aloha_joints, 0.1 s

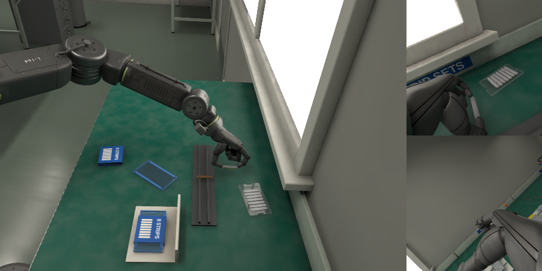R joints 45 42 -32 120 82 -37 74, 486 -30 322, -15 98 -10, 98 16 8, 81, tips 13 -10 103, 18 89 104, 3 90 105, -11 90 102, -24 88 86. L joints 96 110 -116 67 111 -30 11, 280 763 31, 29 -18 -94, -54 -84 0, 25, tips 13 -13 91, 13 -65 91, 5 -37 58, -8 -34 51, -18 -33 46. Torso joints 651. Base. Camera 740 303 630, -63 49 -61, 58 81 5
[1.668, 1.928, -2.026, 1.173, 1.932, -0.524, 0.184, 0.31, 0.013, -0.013, 0.091, 0.013, -0.065, 0.091, 0.005, -0.037, 0.058, -0.008, -0.034, 0.051, -0.018, -0.033, 0.046, 0.790, 0.742, -0.553, 2.102, 1.435, -0.647, 1.287, 1.00, 0.013, -0.010, 0.103, 0.018, 0.089, 0.104, 0.003, 0.090, 0.105, -0.011, 0.090, 0.102, -0.024, 0.088, 0.086, 0.651, 0.000, 0.000, 0.000]

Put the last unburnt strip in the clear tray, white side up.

[1.612, 1.707, -2.115, 1.019, 1.944, -0.419, 0.404, 0.26, 0.013, -0.016, 0.090, 0.013, -0.062, 0.090, 0.005, -0.037, 0.058, -0.008, -0.035, 0.051, -0.018, -0.033, 0.046, 0.790, 0.743, -0.552, 2.103, 1.436, -0.647, 1.286, 1.00, 0.013, -0.010, 0.103, 0.018, 0.089, 0.104, 0.003, 0.090, 0.105, -0.011, 0.090, 0.102, -0.024, 0.088, 0.086, 0.651, 0.000, 0.000, 0.000]
